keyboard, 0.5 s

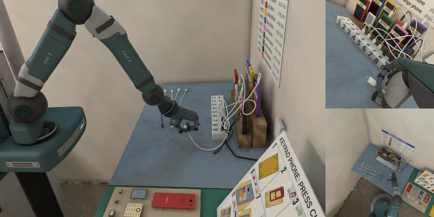R 41 568 862, 1 99 12, 100 -2 8, 0, tips 18 37 106, 22 51 108, 7 45 67. Base. Camera 606, -5 46 89, 99 11 0

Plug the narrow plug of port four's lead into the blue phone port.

> d17 r32 w57 k7 q16 l8 thumb 0 2 -1 index 0 -2 -1 middle 0 0 -4
